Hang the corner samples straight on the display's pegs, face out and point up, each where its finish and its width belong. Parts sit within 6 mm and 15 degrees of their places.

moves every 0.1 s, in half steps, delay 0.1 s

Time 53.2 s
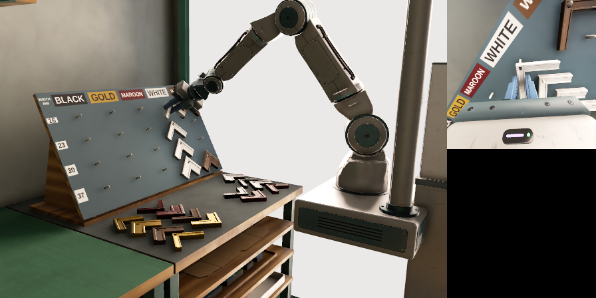C511 R449542635425548545566562542015e552466563

R488506511
R484510508
R482510509
R485510510
R487508509
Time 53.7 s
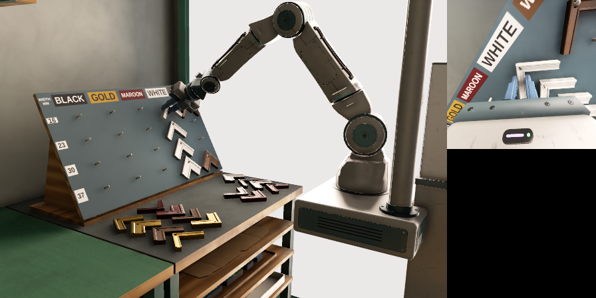C511 R446543638425549544566562543015e550468568

R492506506
R496504505
hold
hold
R500500500
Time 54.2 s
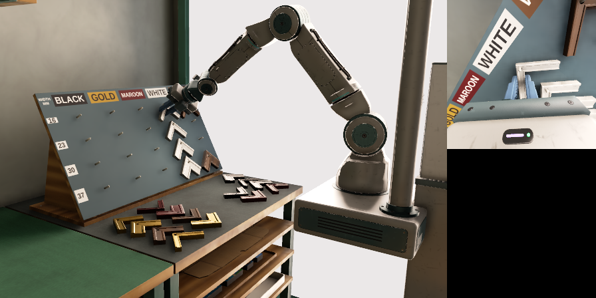C511 R444545640425549544566562543015e548470569

hold
R500500500500500500510
R500500500500500500509
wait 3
R507496496
R514490492
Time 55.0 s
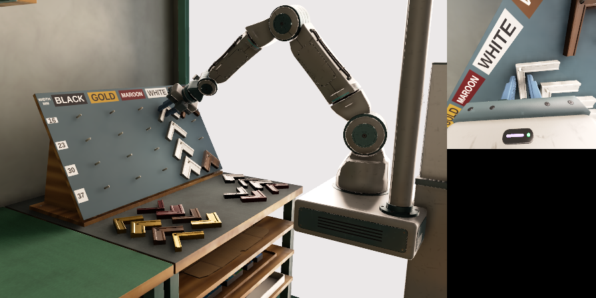C511 R444545640425549544566562543024e548470569

R525484487
R536486483498500496500
R553502481493500490500
R572522482489500483500
R579544487485500476500
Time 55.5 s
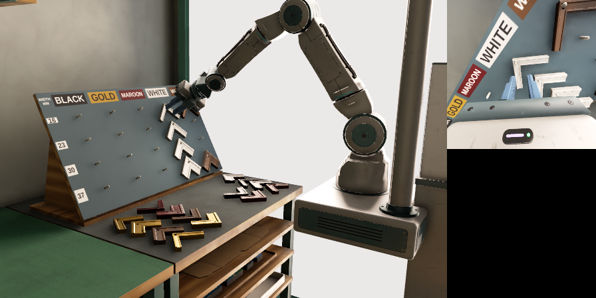C511 R454543636427554542568561541024e555465568

R577556491483500473500
R574562495482502471500
R588576494479500466500e556504572
R605590489476500459500
R616600488471500454500
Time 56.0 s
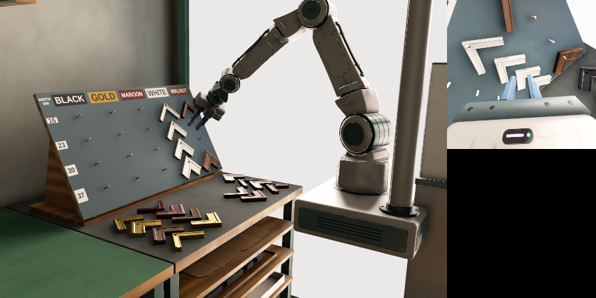C511 R475559634445577533583546532024e570462581

R620602488470500452500
R620604488470500452500
R620606488470500452500
R612604490472500456500
R602596491475500461500
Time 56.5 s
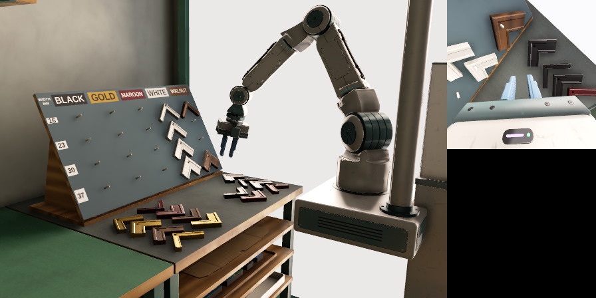C511 R506586631482598511596515524024e577469598

R573574493482500471500
R541548496491500482500
R517526498
R507514501498500496500
hold
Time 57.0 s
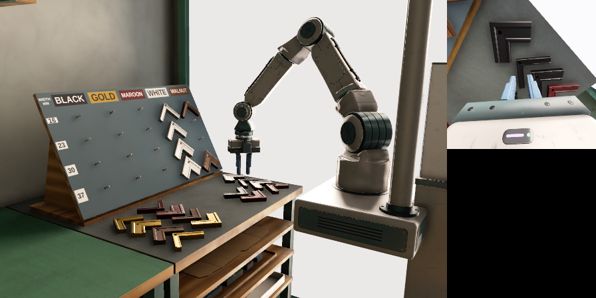C511 R520600630500600500597500523024e575477607

R498502501500500500500
hold
hold
hold
R497504499
R496512497
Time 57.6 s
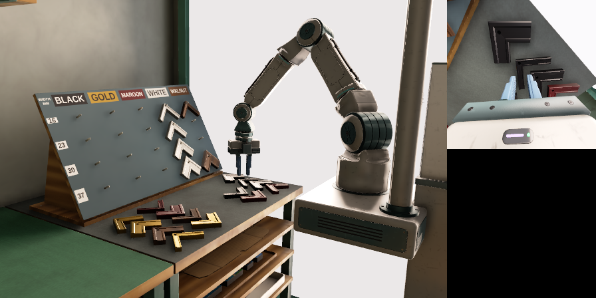C511 R520601630501600500597500523024e575477608

R496522497
R497530499
R498534501501502502500
R498532501
R499522498
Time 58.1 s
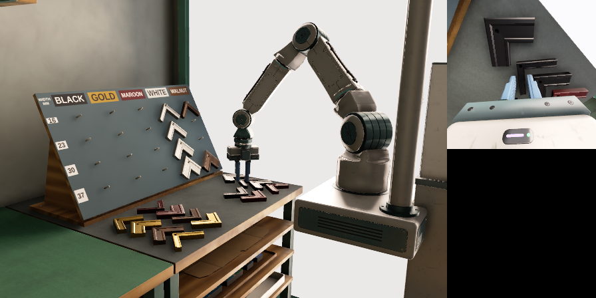C511 R519607630500600500597500523024e572480610

R502512499
hold
R500500500
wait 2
R500500500500500500476
hold
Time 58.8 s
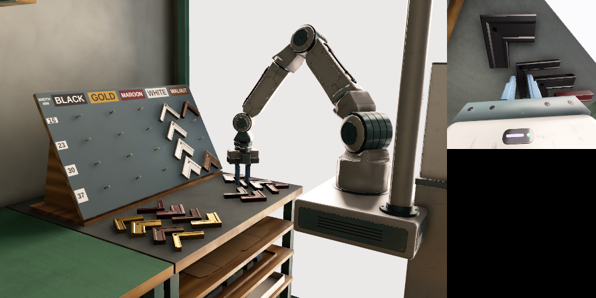C511 R519610629500600500597500523023e570482611

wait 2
R500498500
R500490500
R500482500
R500468500
R495458496
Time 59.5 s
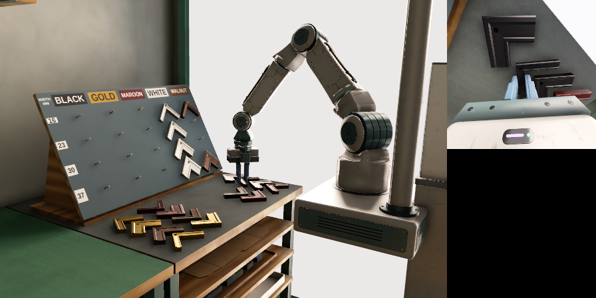C511 R519608630500600500597500523015e571481610

R478448484505500504500
R455444472507500510500
R427442453510500515500
R405444437513500520500
R394446427515500524500
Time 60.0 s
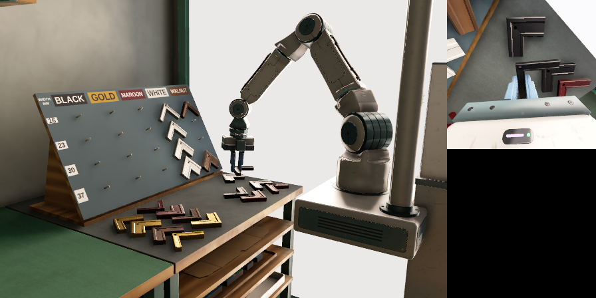C511 R510595624494600505597505523015e572473602

R393446426515500524500
R392446428513498525500
R391446427514500527500
R391446427516500526500
R391446427516500526500
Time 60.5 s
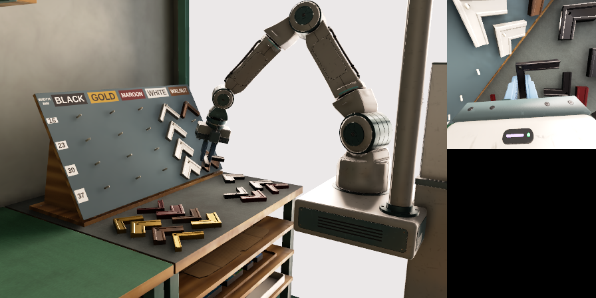C511 R483581605472595517594523525015e563466584

R391446427516500526500
R393446426515500524500
R393444426515500524500
R394444427516500526500
R394446427516500526500
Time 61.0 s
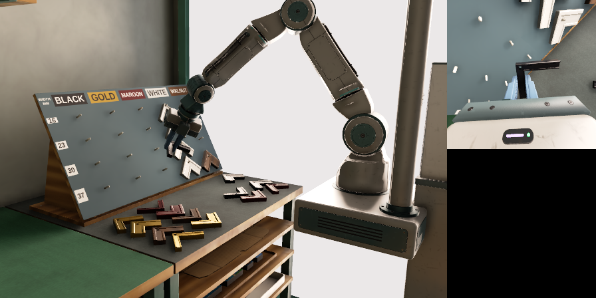C511 R455567586453583529587539529015e552466564

R393444426516500526500
R393444426516500526500
R394444427516500526500
R394444427516500526500
R392446428516500526500
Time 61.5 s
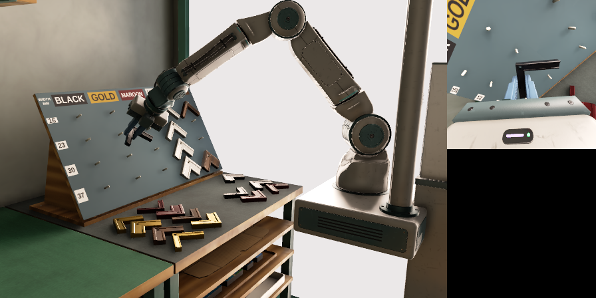C511 R427553567436566539577553535015e541472547

R397452434515500524500
R408462447513500520500
R434476469509500513500
R459490488505500509500
R480498501
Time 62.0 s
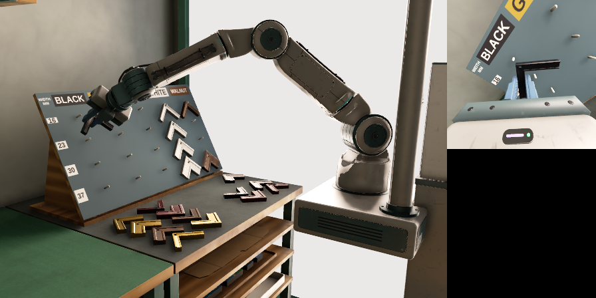C511 R403542551426549546567562542015e529485536

R489504506
R494504506
R496504505
hold
hold
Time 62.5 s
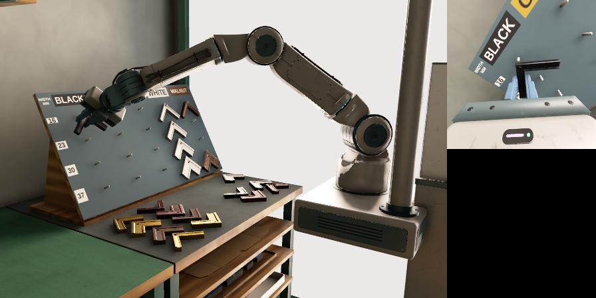C511 R399542552425547546565563542015e526488536

hold
R497496504
R495494507
R492496511500498500500
R489498513
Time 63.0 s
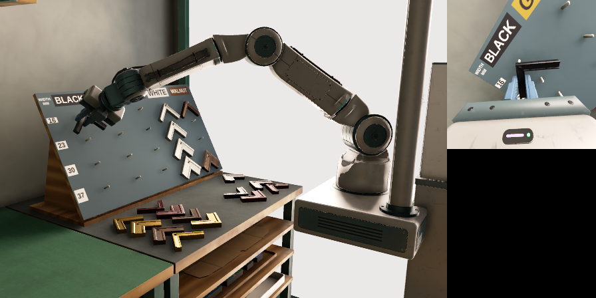C511 R399541553425547546565563542015e526488537

R486502512
R485506510
R485508510
R485510510
R485510510
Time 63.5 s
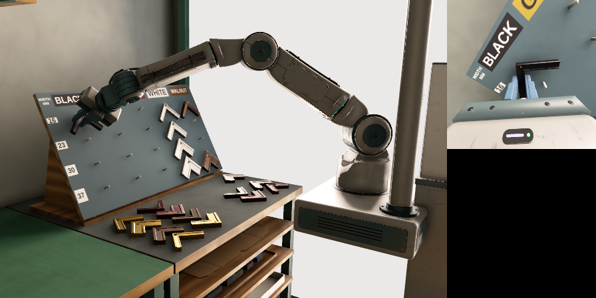C511 R395543555425547546565563543015e524491539

R487508509
R491506505
R494504506
hold
hold
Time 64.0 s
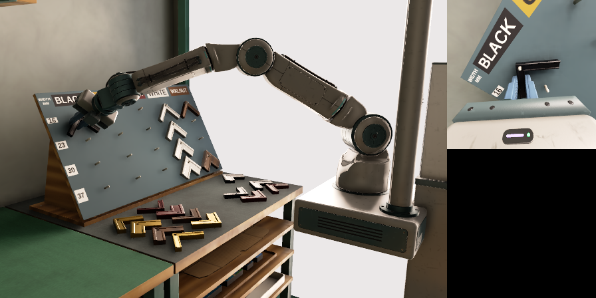C511 R392544557425547546565563543015e521495540

hold
R500500500500500500529
hold
hold
hold
R504498498
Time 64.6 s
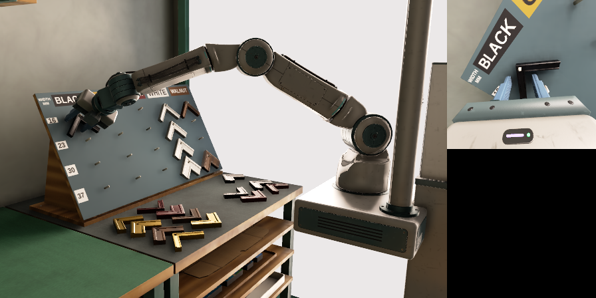C511 R392544557425547546565563543044e521495540

R509494495
R519488490
R530482484497500499500
R543492479487504498500
R560510477473512496500
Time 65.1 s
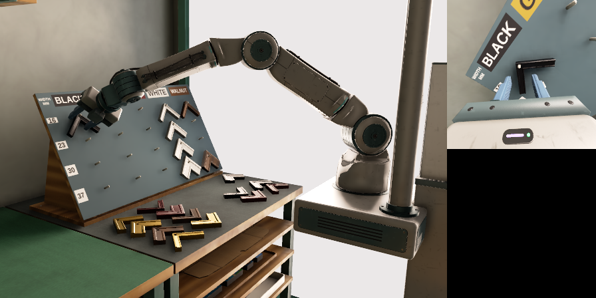C511 R397542555425548545565563542044e524491539

R577542479456524494500
R595572483438538490500
R603594486426550485500
R606602487423558482500
R608604486427564478500
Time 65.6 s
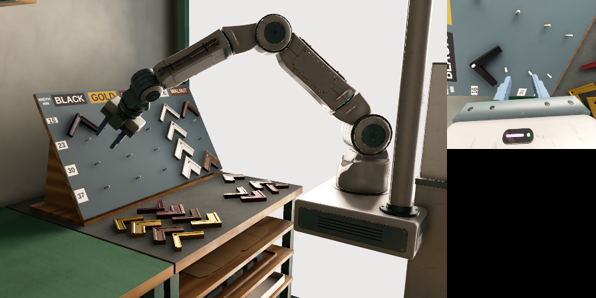C511 R419558550442573536575565487044e532480542

R610604485431568473500
R610604485438574469500
R611606487444578466500
R605604485452576464500
R597600487462570463500
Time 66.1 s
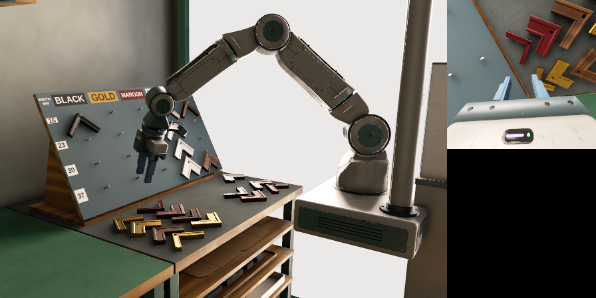C511 R447584546480597513553522418044e533480552

R576582489473554471500
R546558494485534481500
R523532497493516490500
R506516499
R502508499499500498500
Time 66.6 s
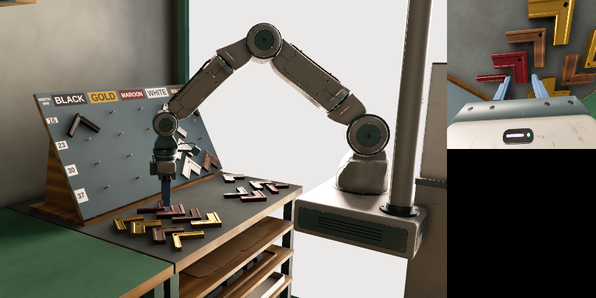C511 R461600544500600500523500403044e528486557

R500504500
hold
hold
hold
R501504502
R502512504
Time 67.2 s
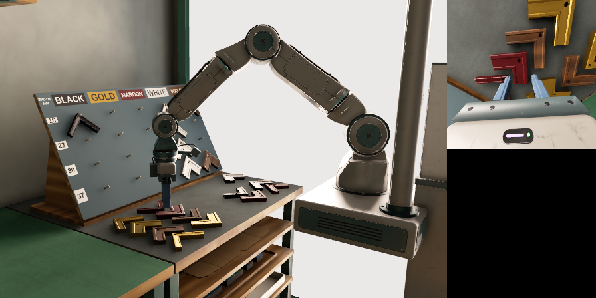C511 R461601544501600500523499403044e527486557

R502522504
R499528503
R498530501501500502500
R500530500
R502520499
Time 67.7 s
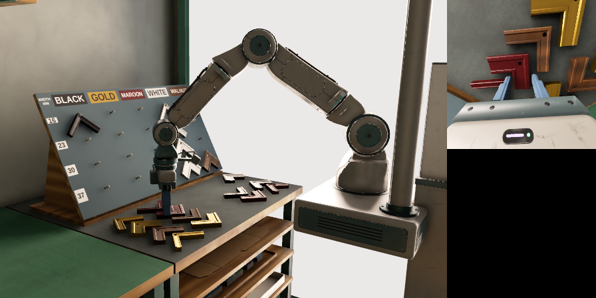C511 R461607545500600500523500403044e525489557

R500510500
R501504502
hold
hold
hold
R500500500500500500460
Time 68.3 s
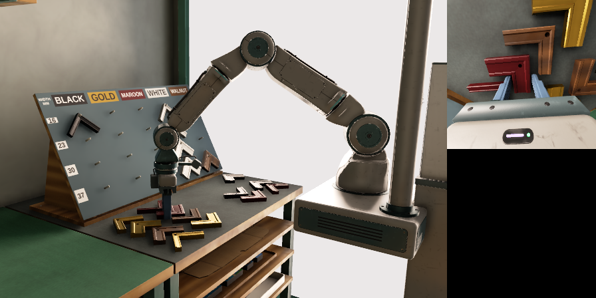C511 R461609545500600500523500403044e524491557

R500500500500500500460
R500500500500500500464
hold
R500494500
R500486500
R500474500
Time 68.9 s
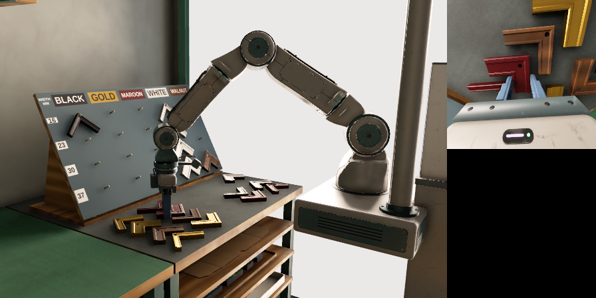C511 R461609545500600500523500403036e524490557

R500464500500502500500
R501456506502512504500
R507454517504526507500
R511456528506548515500
R513464541508570523500
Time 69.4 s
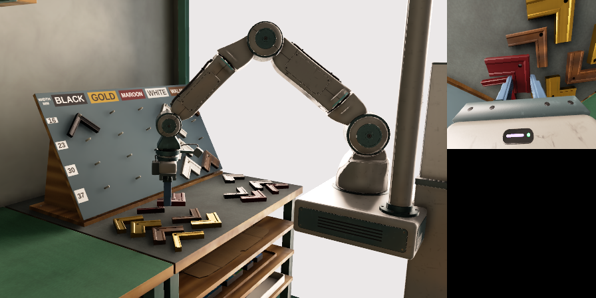C511 R462599547496600502510502401036e529484556

R516472551507584530500
R516476555503590535500
R514480556497590538500
R514482556494590540500
R513484559491588543500
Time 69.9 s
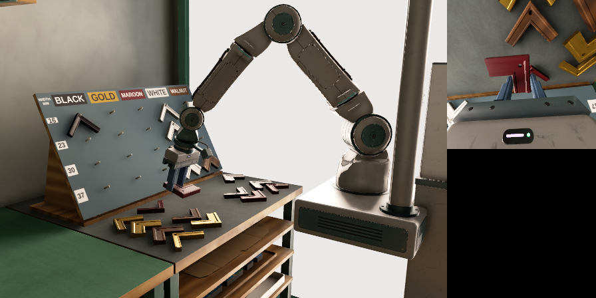C511 R466593560474595515439495421036e540473545

R513486559486586546500
R511490560481582549500
R508494562478580552500
R506496562474578554500
R506500562470576554500
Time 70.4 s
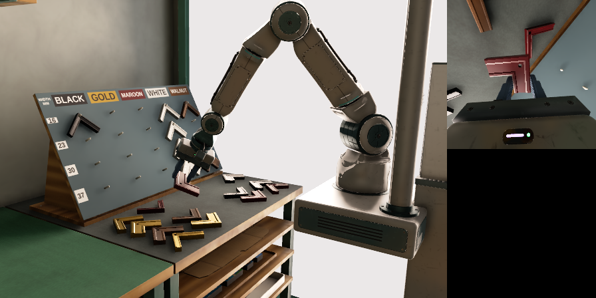C511 R468590576451583529413453486036e543471535

R505502565466570556500e483508545
R503506566464566560500e480512565
R503508566460564562500e477518580
R502512567455560565500e473526587
R496512565455552565500
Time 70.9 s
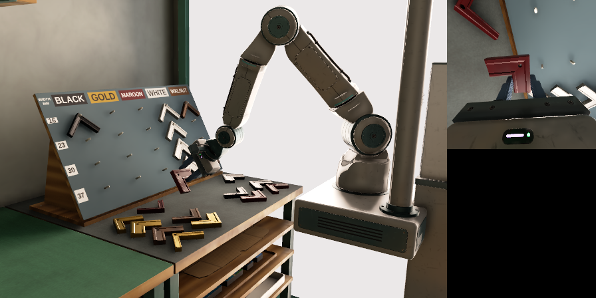C511 R469591592434564541459425551036e539474547

R493514560459544560500
R492512549468534546500
R491512534479520529500
R490508519490508515500
R490506510
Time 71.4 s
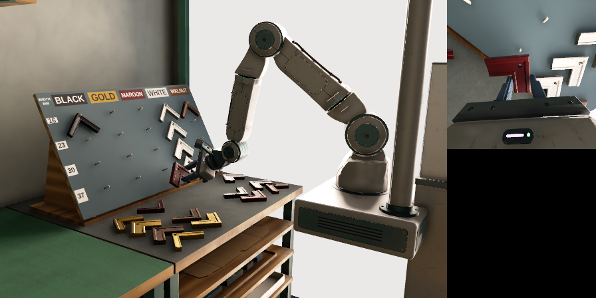C511 R467595605425547546508437577036e533482565

R491504505
R495504503500500500500
hold
hold
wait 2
R495496498
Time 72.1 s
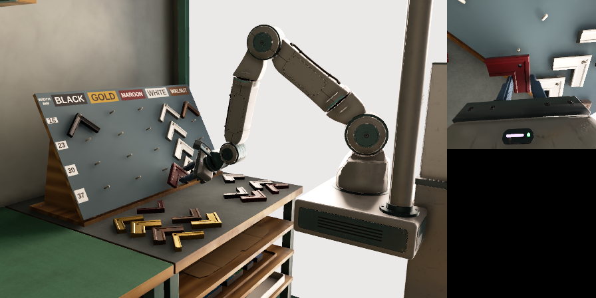C511 R466595606425547546509438578036e532484567

R490492494
R484488491499502498500
R481488490
R482488491
R484492495
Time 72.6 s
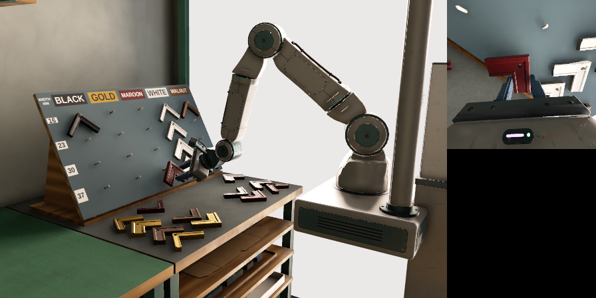C511 R462593604426548547509438578036e532483565

R485498501
R486506507
R485510510
R485510510
R485510510
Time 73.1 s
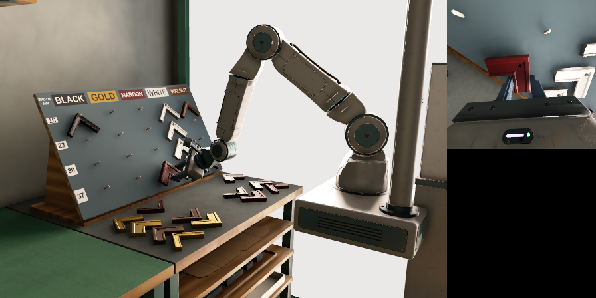C511 R458594605426548547509438578036e531484565

R487508509
R489506506
R495504503
hold
hold
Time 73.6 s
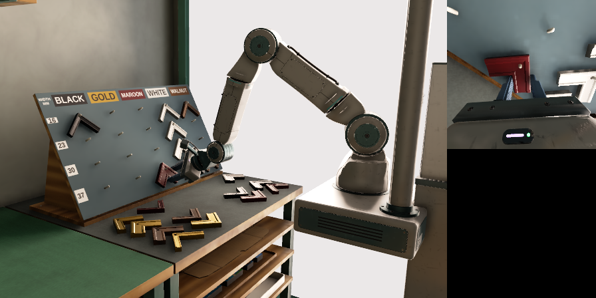C511 R456596607425548547509438578036e529486566

R500500500
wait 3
R500500500500500500510
R500500500500500500509
hold
hold
R502498499
R507496496
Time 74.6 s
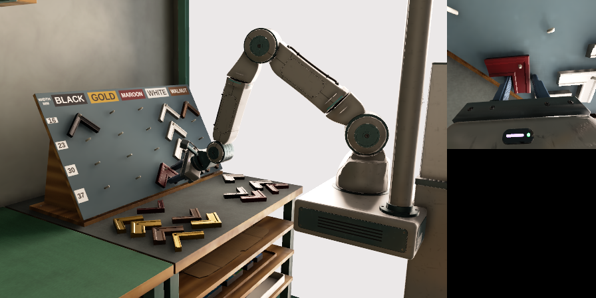C511 R456596607425548547509438578045e529486566

R516490492
R526484484501500497500
R538482482502498492500
R552484484507490478500
R567490489513480461500
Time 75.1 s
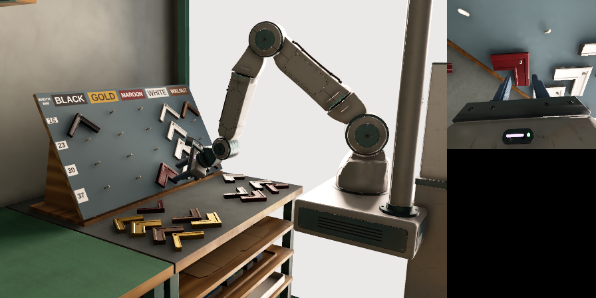C511 R462592603427550546505437577045e533482564

R581498495516466441500
R589506501519452429500
R593510505517442425500
R596512506513438425500
R598512505507434428500
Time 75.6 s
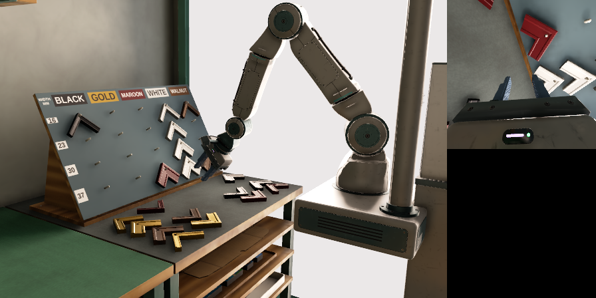C511 R484593603448579532443440556045e546469562

R594512507503430433500
R588510508497430443500
R582512504491434448500e550500582
R578514502487436455500
R572518500483438459500
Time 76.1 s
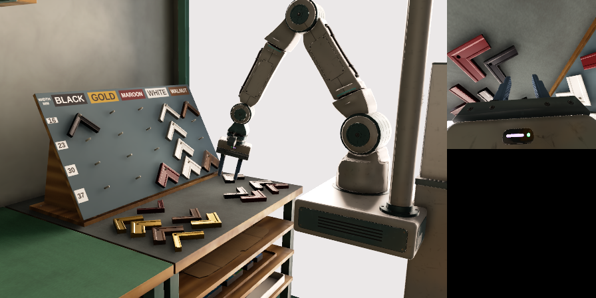C511 R507596604484598510402483506045e560465577

R554518503485454472500
R532518501491474482500
R512514498496488493500
R502510499
hold
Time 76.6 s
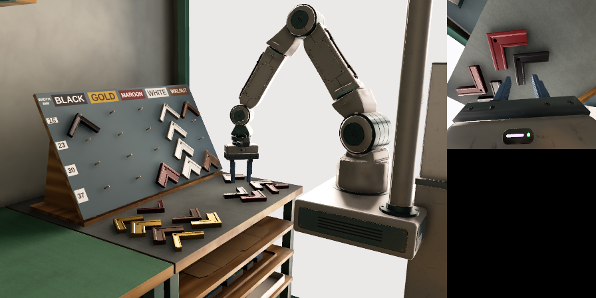C511 R517600604500600499403500477045e563469588

R500502500
hold
hold
hold
R503506501500500500493
R505514502
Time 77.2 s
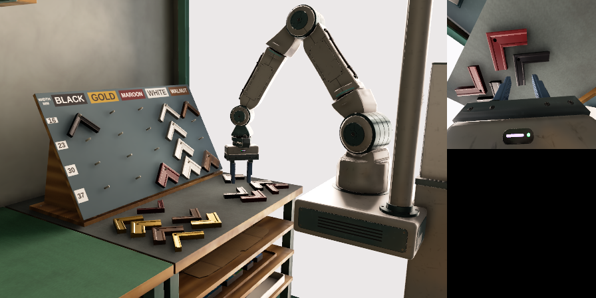C511 R517601604500600499403500477045e563469589

R505522502
R504528503
R502532504
R501532502
R500522500
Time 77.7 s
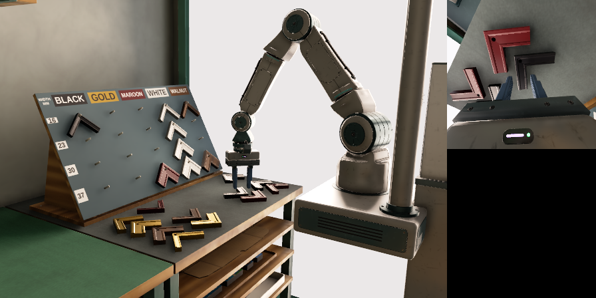C511 R518606605500600499403500477038e560472591

R500510500
R500502500
hold
hold
R500500500501500502462
hold
